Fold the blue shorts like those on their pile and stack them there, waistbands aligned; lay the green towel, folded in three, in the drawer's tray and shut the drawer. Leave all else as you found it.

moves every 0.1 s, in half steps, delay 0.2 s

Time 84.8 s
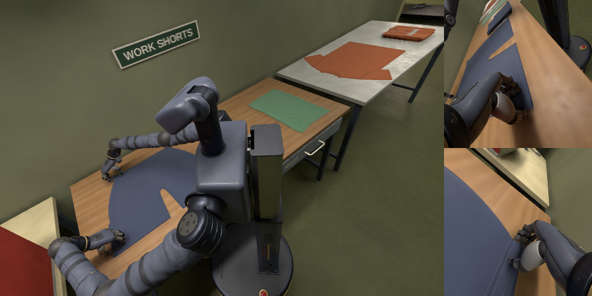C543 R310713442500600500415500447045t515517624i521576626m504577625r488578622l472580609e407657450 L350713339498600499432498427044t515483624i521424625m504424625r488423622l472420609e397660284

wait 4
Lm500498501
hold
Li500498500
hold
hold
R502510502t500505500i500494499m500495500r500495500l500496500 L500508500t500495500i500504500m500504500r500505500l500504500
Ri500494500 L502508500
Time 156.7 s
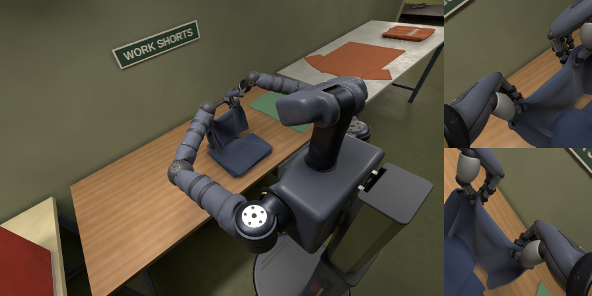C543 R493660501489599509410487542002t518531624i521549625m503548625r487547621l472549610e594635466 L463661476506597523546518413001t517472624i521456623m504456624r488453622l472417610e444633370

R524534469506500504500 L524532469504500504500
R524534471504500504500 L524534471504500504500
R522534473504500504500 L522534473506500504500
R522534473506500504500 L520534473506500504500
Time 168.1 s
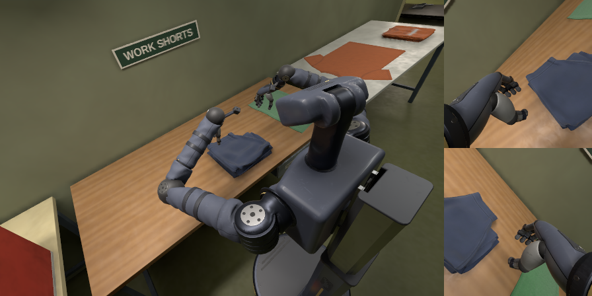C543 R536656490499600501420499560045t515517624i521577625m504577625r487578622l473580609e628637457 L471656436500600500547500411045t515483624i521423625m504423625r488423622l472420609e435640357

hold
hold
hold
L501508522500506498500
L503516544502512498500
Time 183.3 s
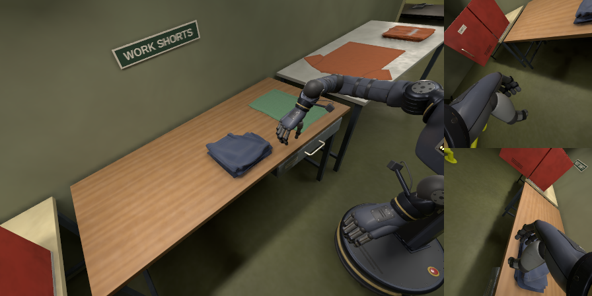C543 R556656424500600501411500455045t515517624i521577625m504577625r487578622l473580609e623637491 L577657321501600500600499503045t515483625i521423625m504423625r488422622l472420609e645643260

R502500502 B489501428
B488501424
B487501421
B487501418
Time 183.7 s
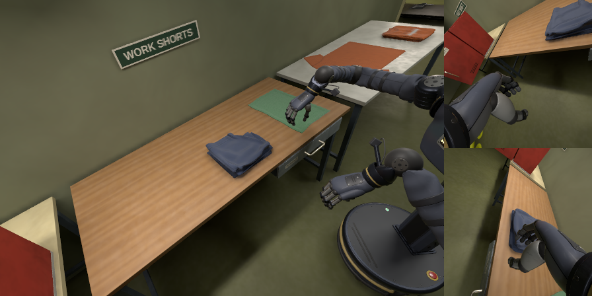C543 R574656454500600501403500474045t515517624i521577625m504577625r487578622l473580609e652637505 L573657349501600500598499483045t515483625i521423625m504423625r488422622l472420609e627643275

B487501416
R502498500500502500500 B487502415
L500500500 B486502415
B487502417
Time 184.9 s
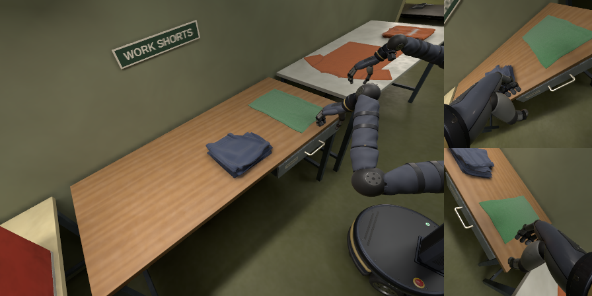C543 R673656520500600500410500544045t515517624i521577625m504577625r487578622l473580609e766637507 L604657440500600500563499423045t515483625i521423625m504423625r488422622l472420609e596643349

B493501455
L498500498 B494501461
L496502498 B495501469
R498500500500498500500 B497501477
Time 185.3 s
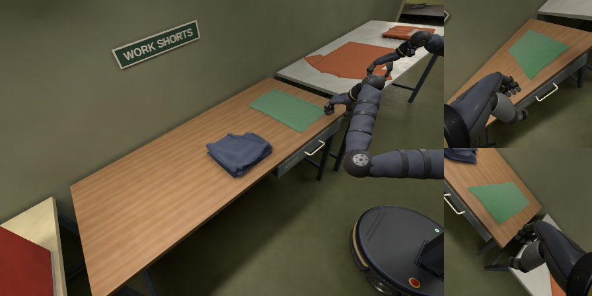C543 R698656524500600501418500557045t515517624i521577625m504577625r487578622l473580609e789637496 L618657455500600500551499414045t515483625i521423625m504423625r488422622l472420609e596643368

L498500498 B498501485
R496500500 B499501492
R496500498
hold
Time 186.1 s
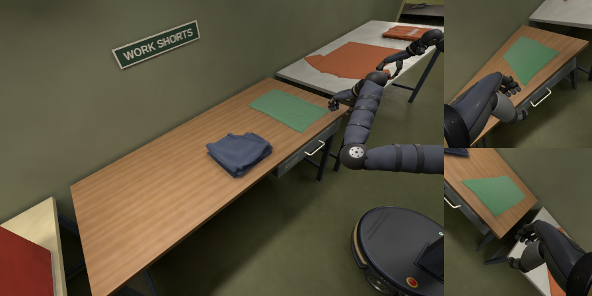C543 R708656524500600501421500562045t515517624i521577625m504577625r487578622l473580609e799637490 L624657460500600500545499411045t515483625i521423625m504423625r488422622l472420609e597643376

L510544493515498509500t501483497i500508499m500504499
L510548493517496511500t500495499i500502500m500501500
L512552495519496511500t500505501i500499501
L512558495521496511500i500497501
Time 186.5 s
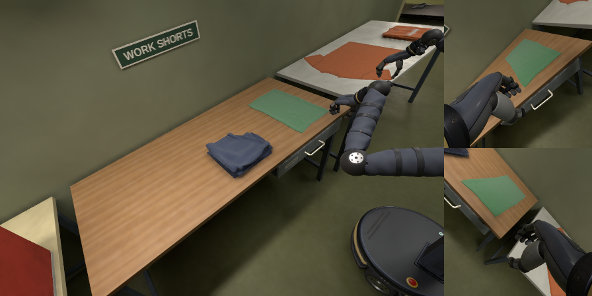C543 R708656524500600500421500562045t515517624i521577625m504577625r487578622l473580609e799637490 L625663460495600508546510412030t515473623i521429625m504426625r488425622l472423609e597647372

L510562495523498513500
L510566495525498514500
L510568497525496514500
L510570497525496516500e518550467
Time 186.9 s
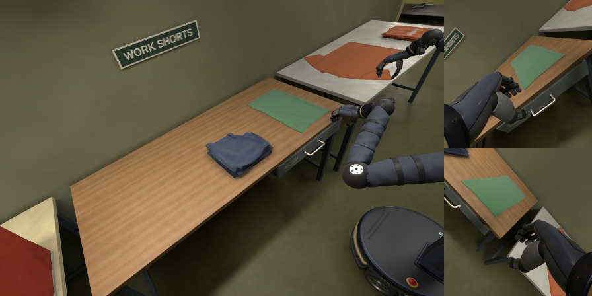C543 R708656524500600500421500562045t515517624i521577625m504577625r487578622l473580609e799637490 L627676460485596524547528416040t515481624i521426626m504426625r488425622l472423609e598657366

L508574496527496516500e522550465
L506576498527496516500e526554466
L504576498527496516500e530554468
L504576498527496518500e534552472
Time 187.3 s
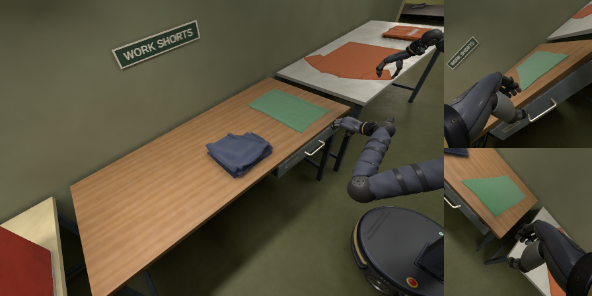C543 R708656524500600500421500562045t515517624i521577625m504577625r487578622l473580609e799637490 L629691459475588541545548425040t515481624i521426626m504426625r488425622l472423609e602668358

L502578498525494516500e535550478
L498580502523494515500e537548486
L491580511521496513500e536542498
L483580521517496513500e535536512
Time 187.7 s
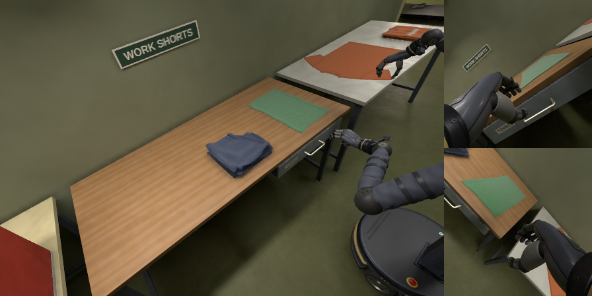C543 R708656524500600501421500562045t515517624i521577625m504577625r487578622l473580609e799637490 L629707460464575555541566437040t515481624i521426626m504426625r488425622l472423609e609679352

L476576529515494511500e535534524
L474572532515494511500e534530532
L472564534513496509500
L472556536511496509500
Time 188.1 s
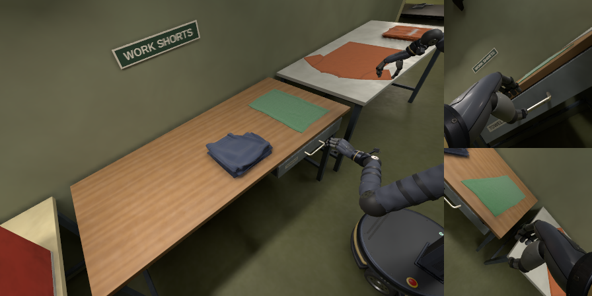C543 R708656524500600501421500562045t515517624i521577625m504577625r487578622l473580609e799637490 L625724465455564563537577448040t515481624i521426626m504426625r488425622l472423609e616687353

L472546536
L472538536
L472530534
L476524531
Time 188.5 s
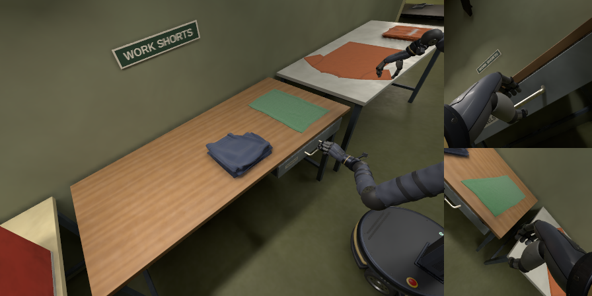C543 R708656524500600501421500562045t515517624i521577625m504577625r487578622l473580609e799637490 L619735473451557566534582454040t515481624i521426626m504426625r488425622l472423609e623692362

L485512519
hold
L500500500
hold
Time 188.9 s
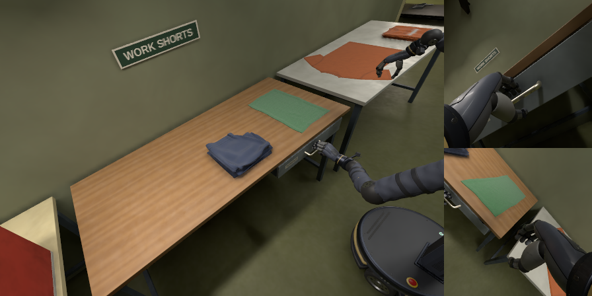C543 R708656524500600501421500562045t515517624i521577625m504577625r487578622l473580609e799637490 L615739478451557566534582454040t515481624i521426626m504426625r488425622l472423609e626692368

Lt500495500i500505500m500504500r500505500l501506500
Lt500494500i500506500m500505500r500506500
Lt500494500i500506500m500505500r500506500l500506500
Lt500495500i500506500m500505500r500506500l500505500
Lt500496500i500506500m500505500r500506500l500505500
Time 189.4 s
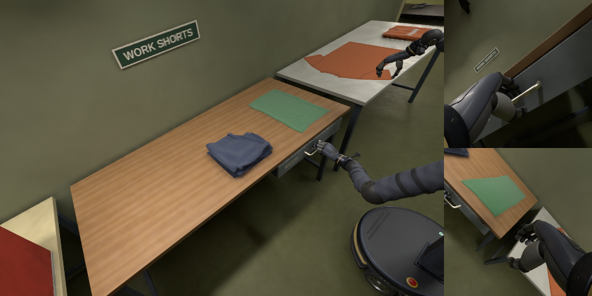C543 R708656524500600500421500562045t515517624i521577625m504577625r487578622l473580609e799637490 L615739478451558566534582454031t515476625i521431626m504430625r488430622l473429609e626692368

Lt500495500i500506500m500505500r500506500l500505500
Lt500495500i500506500m500505500r500506499l500504500
Lt500495500i500506500m500505500r500506499l500504500
Lt500495500i500507500m500505500r500506500l500504500
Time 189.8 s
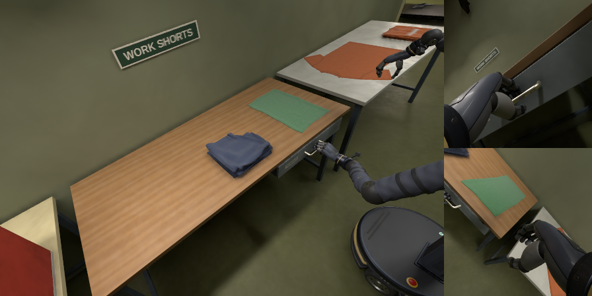C543 R708656524500600500421500562045t515517624i521577625m504577625r487578622l473580609e799637490 L615739478451558566534582454018t515471625i521438626m504436625r488438622l472435609e626692368

Lt500495500i500507500m500505500l500504500
Lt500495500i500507499m500505500r500499500l500504500
Lt500495500i500502499m500505500r500499499l500504500
Lt499495500m500505500l500504500
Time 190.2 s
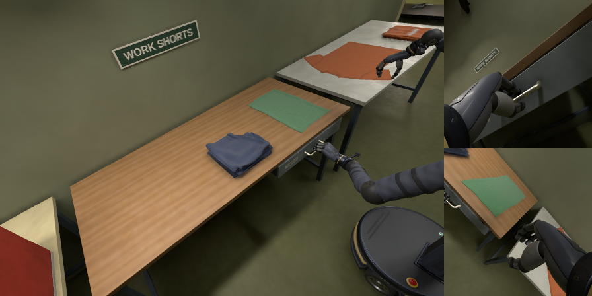C543 R708656524500600501421500562045t515517624i521577625m504577625r487578622l473580609e799637490 L615739478451557566534582454006t515464625i521445627m504442625r487443622l472440609e626692368

Lt499494500m500505500l500505500
Lt501485494i499512496m500503498r500501500l501501500
Lt504470484i498521491m501506495r500503499l501503499
Lt507459474i498527487m501509494r501505498l502504499
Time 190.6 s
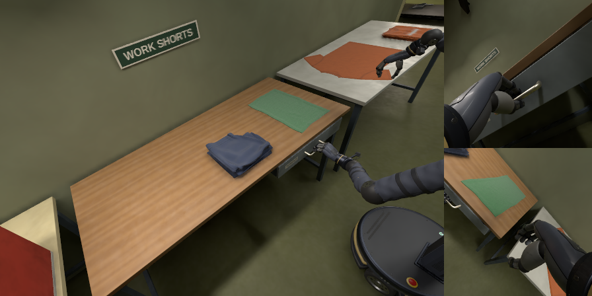C543 R708656524500600501421500562045t515517624i521577625m504577625r487578622l473580609e799637490 L615739478451557565534582454000t515461625i521445626m504448626r487442621l471443610e626692368

Lt506461475i497525487l501503499
L506498494
L509496490m500508496
L513496485
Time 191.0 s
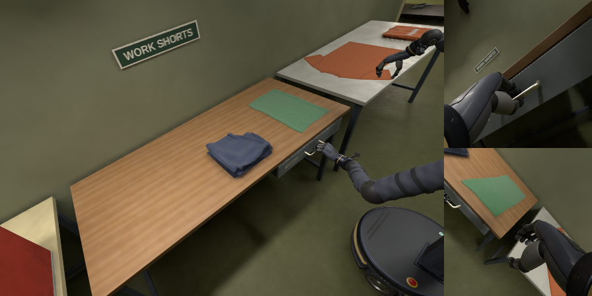C543 R708657524500600500421500562045t515517624i521577625m504577625r487578622l473580609e799637490 L615739478451558565534582453000t516457623i521447626m505450623r488444620l472442610e626692368

L517496479
L522494473
L526494469
L528494466
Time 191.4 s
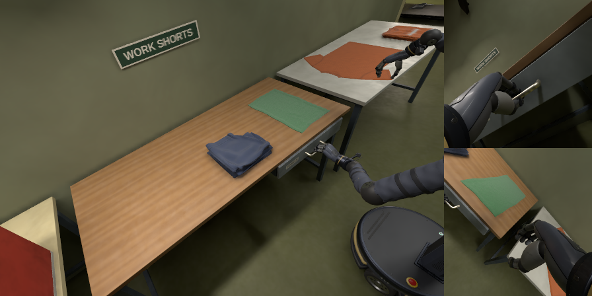C543 R708657524500600500421500562045t515517624i521577625m504577625r487578622l473580609e799637490 L616740477451558565534582453000t516456623i522446626m504449624r488444621l472441610e626693367

L530494462
L535494456
L537494454
L537494452
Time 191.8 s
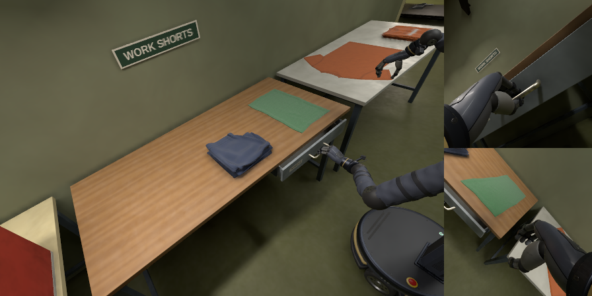C543 R708657524500600500421500562045t515517624i521577625m504577625r487578622l473580609e799637490 L620740471451558565534582453000t516456623i522446626m504450624r488444621l472441610e626693363

L537494452
L537496452502500500500
L537494452
L537494452
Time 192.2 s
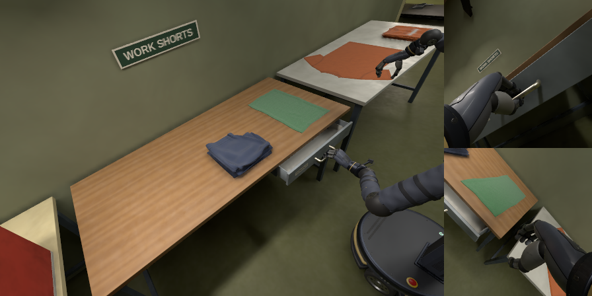C543 R708657524500600500421500562045t515517624i521577625m504577625r487578622l473580609e799637490 L626740463451558565534582453000t516456623i522446626m504450624r488444621l472441610e626695356

L537494452
L537494452
L537494450
L537494450
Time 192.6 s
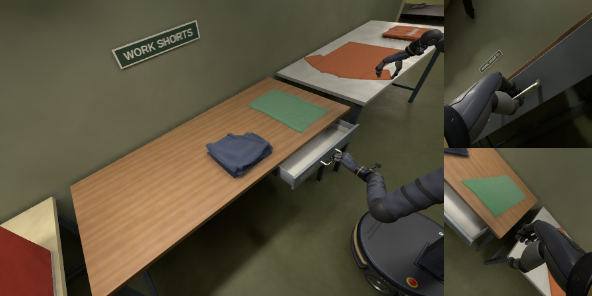C543 R708657524500600500421500562045t515517624i521577625m504577625r487578622l473580609e799637490 L632740455451558565533582453000t516456623i522446626m504450624r488444621l472441610e627696350

L537494452500500500500
L535494456
L533494458
L528494462
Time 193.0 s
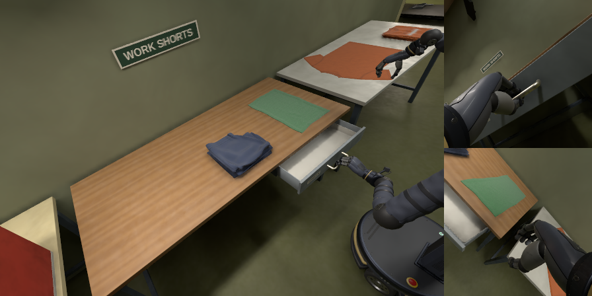C543 R708657524500600500421500562045t515517624i521577625m504577625r487578622l473580609e799637490 L638740447450558565533581452000t516456623i522446626m504450624r488444621l472441610e628697345

L526494466
L522494469
L520494473
L517494477
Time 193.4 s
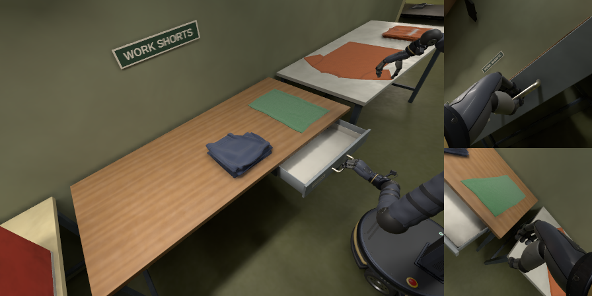C543 R708657524500600500421500562045t515517624i521577625m504577625r487578622l473580609e799637490 L642740442450558565533581452000t516456623i522446626m504450624r488444621l473441610e629697341

L515494481
L511494485
hold
hold
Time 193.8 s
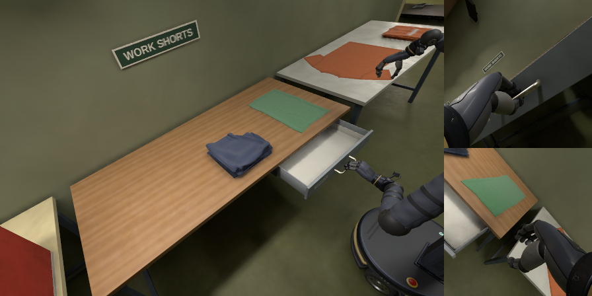C543 R708657524500600500421500562045t515517624i521577625m504577625r487578622l473580609e799637490 L644740439450558565533581452000t516456623i522446626m504450624r488444621l473441610e630697339

hold
L511494487
L513494483
L515494479
L515494479
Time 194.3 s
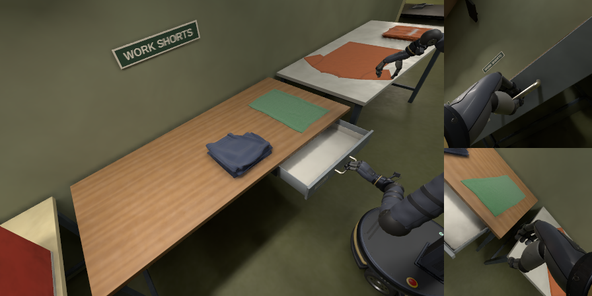C543 R708657524500600500421500562045t515517624i521577625m504577625r487578622l473580609e799637490 L644740439450558565533581452000t516456623i522446626m504450624r488444621l473441610e630697339

L515494481
L515494481
L515494481
L515494479
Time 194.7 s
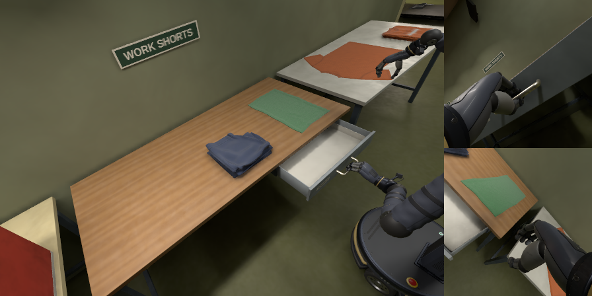C543 R708657524500600500421500562045t515517624i521577625m504577625r487578622l473580609e799637490 L646740437450558565533581452000t516456623i522446626m504450624r488444621l473441610e631698337

L515494479
L515494481
L515494481
L515494479
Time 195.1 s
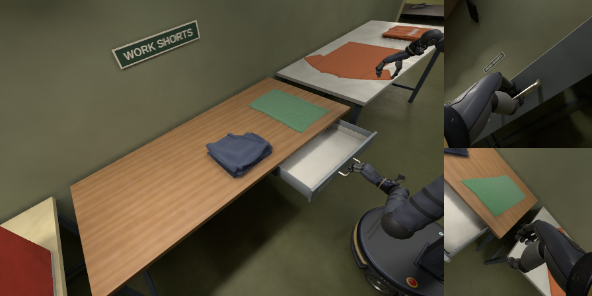C543 R708657524500600500421500562045t515517624i521577625m504577625r487578622l473580609e799637490 L647740435450558565533581452000t516456623i522446626m504450624r488444621l473441610e631698336

L515494479
L515494479
L515494481
L515494481
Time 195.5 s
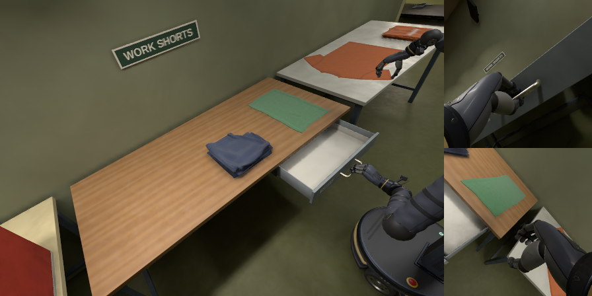C543 R708657524500600500421500562045t515517624i521577625m504577625r487578622l473580609e799637490 L649740433450558565533581452000t516456623i522446626m504450624r488444621l473441610e632698335

L515494481
L515494479502500500500
L515494479
L515494479
